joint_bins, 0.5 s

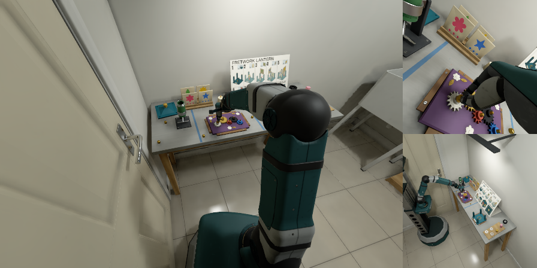R joints -15 24 102 17 0, 630 166 63, 0 0 -100, 97 26 0, 0, tips 15 39 124, 16 52 126, 7 43 74. Torso joints 473. Base. Head 8 49. Camera 17 183 622, 65 9 -75, 13 -99 0

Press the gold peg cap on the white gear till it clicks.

128 132 130 122 128 0 129 140 123 131 114 122 128 128 126 128 128 128 128 128 128
